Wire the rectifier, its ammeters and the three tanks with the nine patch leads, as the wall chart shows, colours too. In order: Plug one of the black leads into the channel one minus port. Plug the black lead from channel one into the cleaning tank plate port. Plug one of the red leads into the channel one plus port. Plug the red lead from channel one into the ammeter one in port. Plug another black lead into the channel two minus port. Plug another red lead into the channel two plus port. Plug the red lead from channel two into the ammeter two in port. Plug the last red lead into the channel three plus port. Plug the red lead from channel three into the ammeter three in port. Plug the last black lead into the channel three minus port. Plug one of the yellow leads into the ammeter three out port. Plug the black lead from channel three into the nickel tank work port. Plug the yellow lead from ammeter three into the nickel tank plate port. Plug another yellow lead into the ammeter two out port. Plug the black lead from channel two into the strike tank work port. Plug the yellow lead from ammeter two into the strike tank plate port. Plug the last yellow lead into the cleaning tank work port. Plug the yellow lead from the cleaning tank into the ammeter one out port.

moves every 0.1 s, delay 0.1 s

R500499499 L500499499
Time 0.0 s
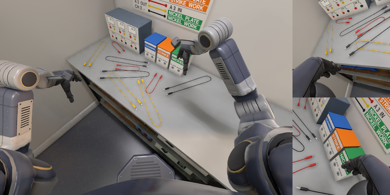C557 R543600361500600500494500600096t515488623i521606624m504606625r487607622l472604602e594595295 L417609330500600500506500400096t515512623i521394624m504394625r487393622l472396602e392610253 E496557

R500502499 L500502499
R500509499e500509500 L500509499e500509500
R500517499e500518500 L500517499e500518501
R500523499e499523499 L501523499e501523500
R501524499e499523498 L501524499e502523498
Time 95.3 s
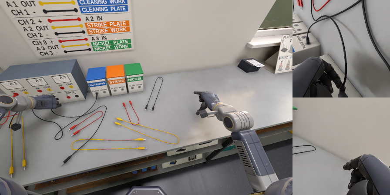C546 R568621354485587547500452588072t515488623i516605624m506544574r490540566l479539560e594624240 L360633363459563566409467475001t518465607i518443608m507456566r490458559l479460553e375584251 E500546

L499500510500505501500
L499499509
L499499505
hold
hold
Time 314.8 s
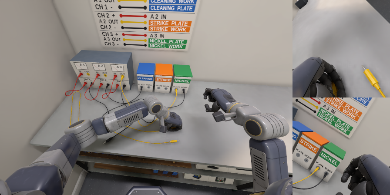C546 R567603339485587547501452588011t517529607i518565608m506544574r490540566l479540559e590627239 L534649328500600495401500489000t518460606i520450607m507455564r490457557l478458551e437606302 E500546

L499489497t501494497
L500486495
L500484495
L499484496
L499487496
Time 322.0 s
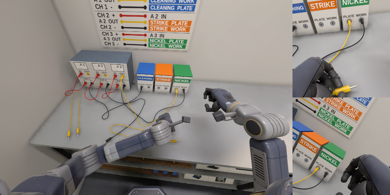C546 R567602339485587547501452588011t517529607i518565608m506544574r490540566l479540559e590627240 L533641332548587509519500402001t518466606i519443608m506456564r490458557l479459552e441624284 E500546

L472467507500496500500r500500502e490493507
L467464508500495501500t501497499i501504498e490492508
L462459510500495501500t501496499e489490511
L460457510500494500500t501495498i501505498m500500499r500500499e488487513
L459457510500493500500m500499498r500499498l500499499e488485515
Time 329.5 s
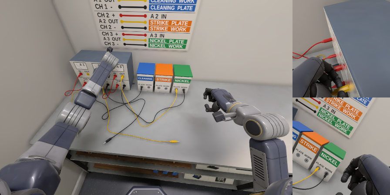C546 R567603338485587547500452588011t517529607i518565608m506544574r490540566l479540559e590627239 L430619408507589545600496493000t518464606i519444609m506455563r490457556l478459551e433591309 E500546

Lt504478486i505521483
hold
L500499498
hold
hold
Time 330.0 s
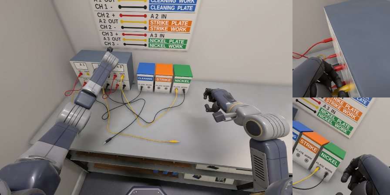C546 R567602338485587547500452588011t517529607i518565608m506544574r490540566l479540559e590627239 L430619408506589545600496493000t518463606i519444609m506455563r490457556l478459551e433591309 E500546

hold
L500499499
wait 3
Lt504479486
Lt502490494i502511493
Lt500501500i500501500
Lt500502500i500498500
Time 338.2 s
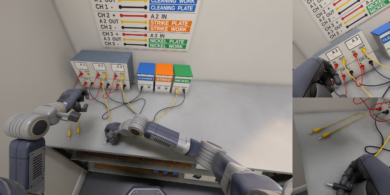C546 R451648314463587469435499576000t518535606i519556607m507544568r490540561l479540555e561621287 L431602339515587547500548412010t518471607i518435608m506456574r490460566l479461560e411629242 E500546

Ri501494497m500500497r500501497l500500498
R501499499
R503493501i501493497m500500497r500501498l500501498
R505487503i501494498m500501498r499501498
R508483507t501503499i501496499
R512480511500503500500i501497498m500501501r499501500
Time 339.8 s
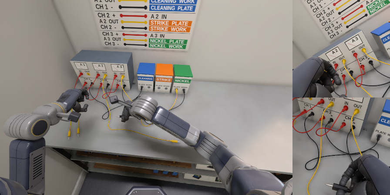C546 R471622334452588492504511599001t517534606i519556608m507545565r490542557l478541552e560615294 L431602339515587547500548412010t518471607i518435608m506456574r490460566l479461560e412629242 E500546

R538489525496529500500
R542497524496529500500
R547507522495528501500
R548515520496528502500e512508490
R546519518496528502500t501505498i501496498m500501499e510508490
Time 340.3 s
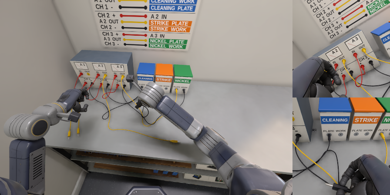C546 R495619350452587513559522578000t517535606i519556608m507544563r490543556l478542551e563614294 L431602339515587547500548412010t518471607i518435608m506456574r490460566l479461560e412629242 E500546

R542519518496529502500t501504498e505507492
R539518519497529503500t501503499i501497499m500500501r500500501l500499501e502506494
R537518521498529503500i500497499m500499503r500499502e500503497
R536518524498529503500t500503498l501499502e498500501
R533516529498528504500t500504498e495495506
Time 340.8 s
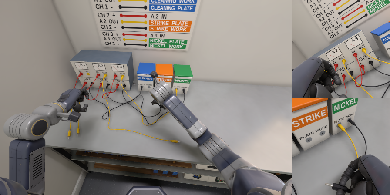C546 R516629360458586531588529538001t518534607i519556609m507545564r490543557l478541552e564617291 L431602339515587547500548412010t518471607i518435608m506456574r490460566l479461560e411629242 E500546

R528515534499527504500m500500501r500500501e492490512
R522513536500524503500
R515510535500519502500i501496498
R509506532500514502500t501505497i501495497m500500499r500500499l500500499
R506503526501510502500t501506497r500501498l500501499
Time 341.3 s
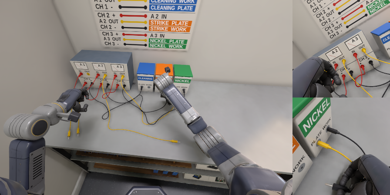C546 R531637380471584545593535493001t517534606i518556609m507544566r490542559l479541553e559611297 L431602339515587547500548412010t518471607i518435608m506456574r490460566l479461560e411629242 E500546

R503502520501506501500i501494497m500501498l500501498
R502500514t500507497m500501498r500501498
R501499509
R501499504t501505498i501496498
Rt501503499i501497498
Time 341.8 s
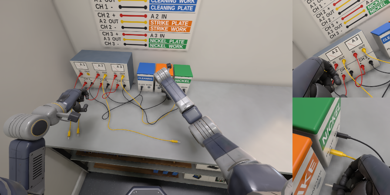C546 R533638391475584549591537483001t517535606i519556608m507545563r490543556l478542551e555604303 L431602339515587547500548412010t518471607i518435608m506456574r490460566l479461560e411629242 E500546

Rm500499502r500499501l500499501
Rm500499503r500499502l500499502
R500499500500501500500
R499499502499503501500
R499499503499504501500
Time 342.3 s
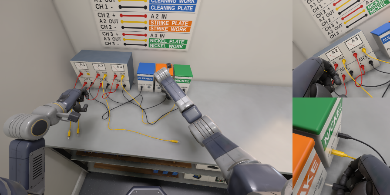C546 R533638391475584549591537483001t518535606i519556608m507544566r490542558l478541553e554604303 L431602339515587547500548412010t518471607i518435608m506456574r490460566l479461560e411629242 E500546

R500499503
R501499502
R501499502
R501499502
R501499501
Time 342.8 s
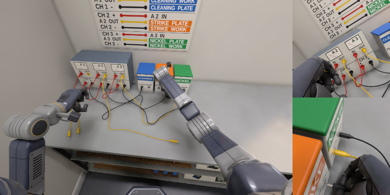C546 R532638393476584549590538479001t518535606i519556608m507544566r490542558l478541553e552601305 L431602339515587547500548412010t518471607i518435608m506456574r490460566l479461560e411629242 E500546

R501499500
Rm500500501r500500501l501500501
hold
hold
R501500501t500504498i500496498
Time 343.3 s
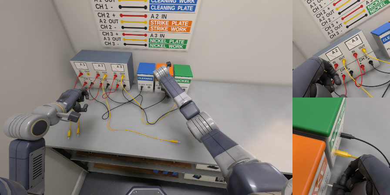C546 R533638394476584549590538479001t518534606i519556608m507544567r490542559l479541554e552601305 L431602339515587547500548412010t518471607i518435608m506456574r490460566l479461560e411629242 E500546

R501499502t501508496i501493496
R501499502500500499500t502511494i502489494m500500499r499500499l500500499
R501499502t502512494i502488493m500500497r499500498l500501498
R501499503t502514493i502486492
R500498504t502516491i501484489r500501498l500501498
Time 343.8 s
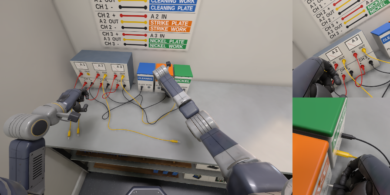C546 R533638395477584548591536479000t517535606i521556608m507544566r490542559l478541553e551600306 L431602339515587547500548412010t518471607i518435608m506456574r490460566l479461560e411629242 E500546

R500498504t504518489i500482487m500501498r500501498
R500499503t505520487i502480485
R501499503t506522486i504478483
R501498503i505479484
R501498503
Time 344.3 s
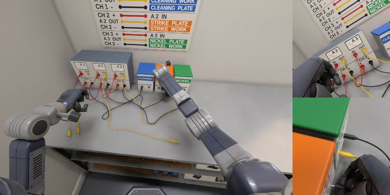C546 R533638396477584548591536479000t515536605i519556608m507545563r490543556l478542551e551598307 L431602339515587547500548412010t518471607i518435608m506456574r490460566l479461560e411629242 E500546

R501498504
R501498504
R501499505
R502499506
R502499506
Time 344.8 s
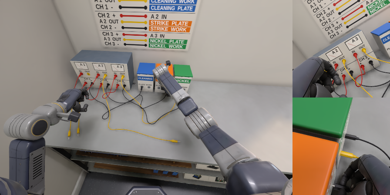C546 R533639397477585548591536479000t515536605i519556608m507545563r490543556l478542551e550597308 L431602339515587547500548412010t518471607i518435608m506456574r490460566l479461560e411629243 E500546

R502499506
R502499507
hold
hold
R501499500501500501500
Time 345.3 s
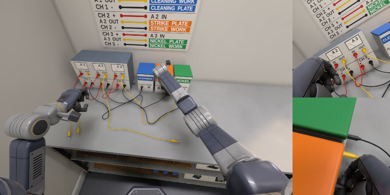C546 R533638399477585548591536479000t514537605i519556608m507545563r490543556l478542551e549596309 L431602339515587547500548412010t518471607i518435608m506456574r490460566l479461560e411629243 E500546

R501499497
R501499496500500501500
R500499495t507520488i505480486
R500499495t506516491i503484489m500500499r500501499l500500499
Rt505515492i503486491
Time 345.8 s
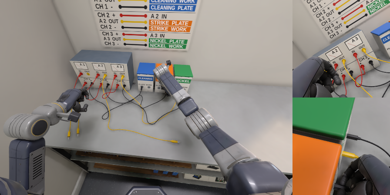C546 R533638397476584549590538479000t516536606i519556608m507545563r490543556l478542551e550598307 L431602339515587547500548412010t518471607i518435608m506456574r490460566l479461560e411629242 E500546

Rt505517490i504484489
Rt505519488i504482486
R501499498t505522486i505480485m500500501
hold
Rl501500501
hold
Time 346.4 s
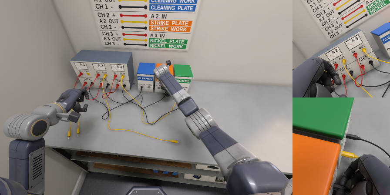C546 R533638397476584549590538480000t517536606i519555608m507545563r490544555l478542550e550598307 L431602339515587547500548412010t518471607i518435608m506456574r490460566l479461560e412629242 E500546

Rt504519489i504483488
Rt502508496i502492496l500500499
Rt500499500i500501500
Rt500498500i500502500
Rt500497500i499503499
R500500499t500496500i499504500
Rt500494501i499507499m500499504r500500503l500500503
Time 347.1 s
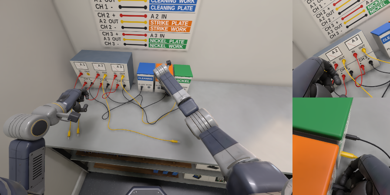C546 R533638397476584549590538479003t517533606i519558609m507545563r490544555l478542550e550598307 L431602339515587547500548412010t518471607i518435608m506456574r490460566l479461560e411629242 E500546

Rt500497500i499505499m500498507r500498506l500499503
Rt500501500m500498507r500497507l501498506
Rm500500507r500499504l501499503
Ri500499500r500500502l501499505
Rm499500504r500500502l501499504
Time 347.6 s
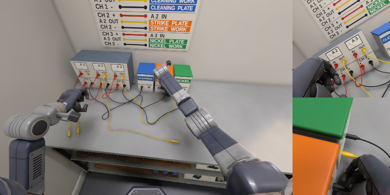C546 R533638397476584549590538479008t517530607i518564607m507543570r490541562l478540555e550598307 L431602339515587547500548412010t518471607i518435608m506456574r490460566l479461560e411629242 E500546

hold
Rr500500502l500500502
Rr500500502l500500501 Le490494497
Le478487492
Rr500499501 Le472483490
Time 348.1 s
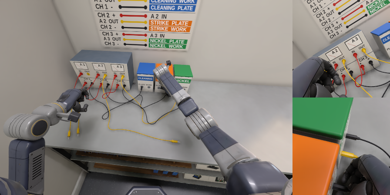C546 R533638397476584549590538479007t517531606i518563607m506543574r490542565l479539559e550598307 L431602339515587547500548412010t518471607i518435608m506456574r490460566l479461560e410628241 E500546

Le472480489
Rr500499501 Le472477489
Le472474490
Le472472491
Le478475494
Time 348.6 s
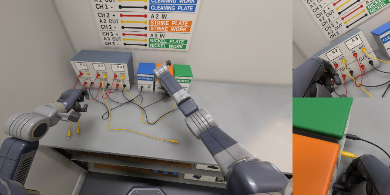C546 R533638397476584549590538479007t517531606i518563607m506543574r490540566l479539559e550598307 L431602339515587547500548412010t518471607i518435608m506456574r490460566l479461560e394617235 E500546

hold
hold
R500493491t501497500i500502500
R500486482500499500500
R500480473499494497500t500498500
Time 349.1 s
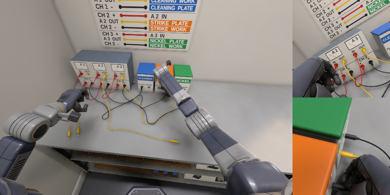C546 R533637396476584549590538479007t517531606i518563608m506543574r490540566l479539559e551599306 L431602339515587547500548412010t518471607i518435608m506456574r490460566l479461560e389610233 E500546

R501477467498488495500
R503478464496481492500
R506480465495476488500
R510482468496473486500e527508490 L501499499
R513485471498473486500e530506489
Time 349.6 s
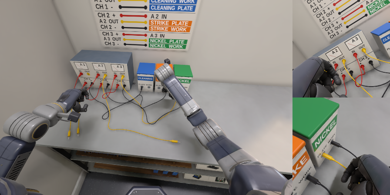C546 R533626378475589538597525504010t517529606i518565608m506543574r490540566l479539559e560607300 L431602339515587547500548412010t518471607i518435608m506456574r490460566l479461560e389611233 E500546

R516486474499473487500
R517486477500473487500
R517487478501474486500
R517486479503475487500
R518486480505475488500e532505476
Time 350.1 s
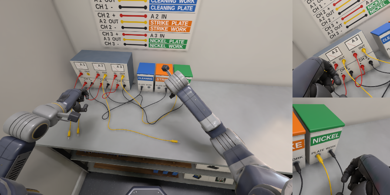C546 R542618364484595527585500552010t517529606i518565608m506543574r490540566l479539559e577611292 L431602339515587547500548412010t518471607i518435608m506456574r490460566l479461560e389611233 E500546

R519486480506475488500
R519485480506475488500
R519484480508475489500
R520483480509475491500e526508454
R520483479510476492500e523507449
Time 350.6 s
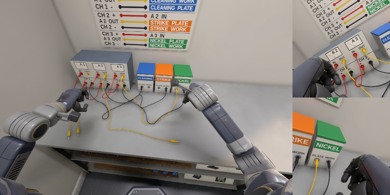C546 R553609352492594534544473586010t517529606i518565608m506543574r490540566l479539559e596615269 L431602339515587547500548412010t518471607i518435608m506456574r490460566l479461560e389610233 E500546

R521485478510477493500
R522486477510479494500
R519490479508483496500
R516495483506488498500
R513500487504493499500
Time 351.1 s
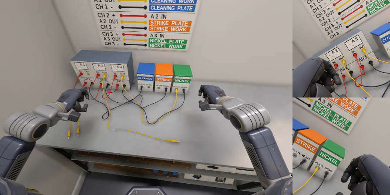C546 R563602343488588545508456589010t517529606i518565608m506543574r490540566l479539559e600619246 L431602339515587547500548412010t518471607i518435608m506456574r490460566l479461560e388611234 E500546

R509503491502496499500
R505502495
Re502498496
R501500499500500500500
hold
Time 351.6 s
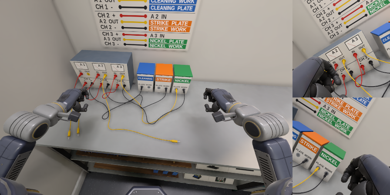C546 R567602339485587547500452588010t517529606i518565608m506543574r490540566l479539559e599621236 L431602339515587547500548412010t518471607i518435608m506456574r490460566l479461560e388611234 E500546

B500499500
B500492497
B499478492
B498464486
B497453482
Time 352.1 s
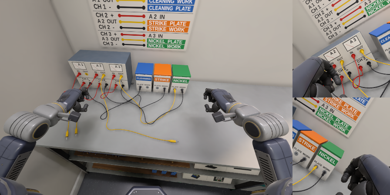C546 R568602339486587547500452588010t517529606i518565608m506543574r490540566l479539559e601620235 L432603339515587547500548412010t518471607i518435608m506456574r490460566l479461560e391611234 E500546

B497446480
B496444480
B496448481
B497457483
B498469487
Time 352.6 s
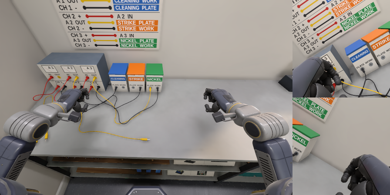C546 R567603339485587547501452588010t517529606i518565608m506543574r490540566l479539559e598620235 L431602339515587547500548412010t518471607i518435608m506456574r490460566l479461560e388611233 E500546

B499483493
hold
hold
hold
hold
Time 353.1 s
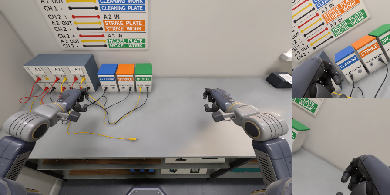C546 R566603339485587547500452588010t517529606i518565608m506543574r490540566l479539559e599620236 L431602339515587547500548412010t518471607i518435608m506456574r490460566l479461560e389611233 E500546

hold
hold
hold
hold
L506505495499500499500
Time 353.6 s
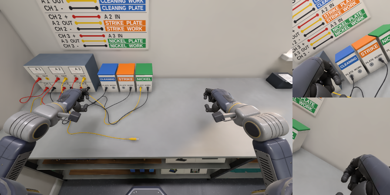C546 R567603339485587547501452588010t517529606i518565608m506543574r490540566l479539559e599620236 L431602339515587547500548412010t518471607i518435608m506456574r490460566l479461560e388611234 E500546

L515512491497501498500
L523519488494502496500
L529524484491503494500
L534528482488504492500
L537530481486504491500e509509504
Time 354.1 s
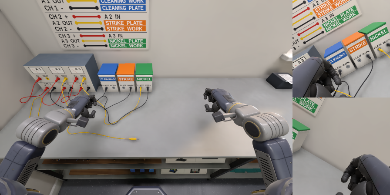C546 R567603339485587547500452588010t517529606i518565608m506543574r490540566l479539559e599620236 L441611334521590539500540408010t518471607i518435608m506456574r490460566l479461560e393616233 E500546

L538530480485504490500e509509504
L537530479484503489500e511510503
L535530480485502490500
L533528482487502491500
L528524484490501493500
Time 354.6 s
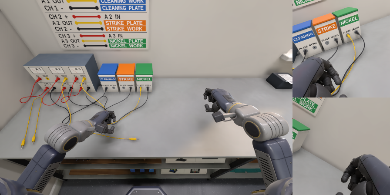C546 R567603339485587547500452588010t517529606i518565608m506543574r490540566l479539559e599620236 L462628322540591512499513401010t518471607i518435608m506456574r490460566l479461560e400622234 E500546

L523519487493501495500e502502500
L517514490495500497500e491494504
L512511493497500498500e488492506
L506506496e492495503
hold
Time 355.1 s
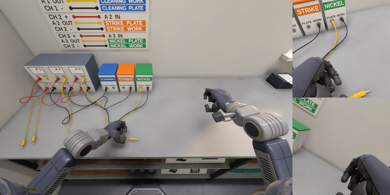C546 R567603339485587547500452588010t517529606i518565608m506543574r490540566l479539559e599620236 L474638315548588499499500400010t518471607i518435608m506456574r490460566l479461560e399621234 E500546

hold
hold
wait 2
L498500500
hold
hold
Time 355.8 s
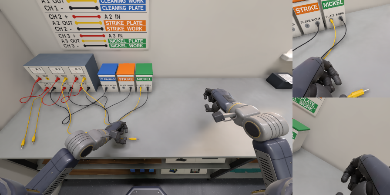C546 R567603339485587547500452588010t517529606i518565608m506543574r490540566l479539559e599620236 L474638315548587499499500400010t518471607i518435608m506456574r490460566l479461560e399621234 E500546

hold
L505504499
L511508499
L514512499e502502506
L514515499e497498509
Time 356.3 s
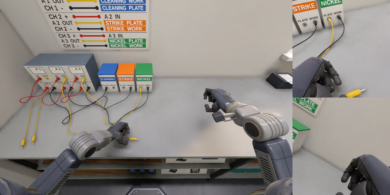C546 R567603339485587547500452588010t517529606i518565608m506543574r490540566l479539559e599620236 L478641315549587499499500400010t518471607i518435608m506456574r490460566l479461560e400622235 E500546

L510515499e498499506
L507512498
L505509498
L502507499
L500504500
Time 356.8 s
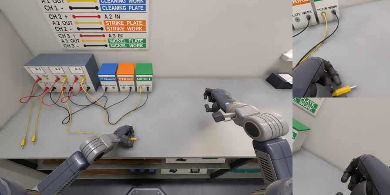C546 R567603339485587547501452588010t517529606i518565608m506543574r490540566l479539559e599620236 L482648315549587499499500400010t518471607i518435608m506456574r490460566l479461560e400622237 E500546

L500502500
Lt499500500
hold
hold
L499502499t499495500i500505500
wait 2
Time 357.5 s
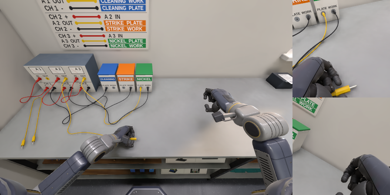C546 R567603339485587547501452588010t517529606i518565608m506543574r490540566l479539559e599620236 L482648315549587500499500400007t518469606i518438608m506456574r490460566l479461560e400622237 E500546

Li501505500
hold
Lt499498500i500504500
Lt500501500i500500499
Lt500499499i500502499m500500499r500500499l500500499
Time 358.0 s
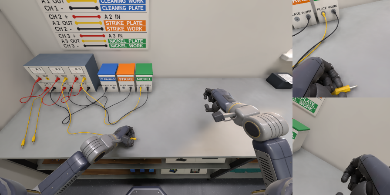C546 R567603339485587547501452588010t517529606i518565608m506543574r490540566l479539559e599620236 L482648315549587500499500400001t518466606i518443608m506456574r490460566l479461560e400622237 E500546

Lt500496498i501504498m500500497r500500497l500500497
hold
Lt500495498i501505498m500500497r500500497
Lt500495498i501505498m500500497r500500497l501499497
Lm500500497
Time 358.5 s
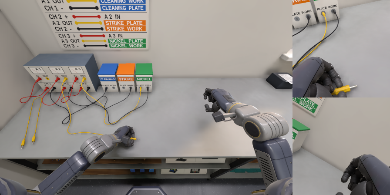C546 R567603339485587547500452588010t517529606i518565608m506543574r490540566l479539559e599620236 L482649315549587500499500400000t518465605i519444607m507456570r490460563l479461557e400622237 E500546

Lm500500497r500500497
Lt500495498m500500497r500500497l500500498
L500498499
L500493499m500500497r500499497l500500498
L498486501i500505498m500500497l500499498
L495481503t500498499i500503499m500499498
